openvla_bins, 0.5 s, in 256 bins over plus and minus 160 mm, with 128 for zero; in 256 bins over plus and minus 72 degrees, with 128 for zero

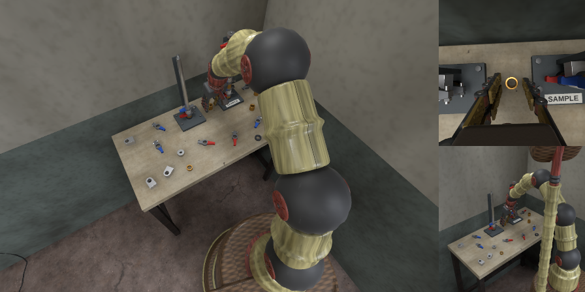R -41 -196 999, -16 28 95, 86 -44 27, 42. Base. Camera 1502, 0 -52 -85

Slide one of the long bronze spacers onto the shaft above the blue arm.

128 129 129 128 128 128 26 128 128 128
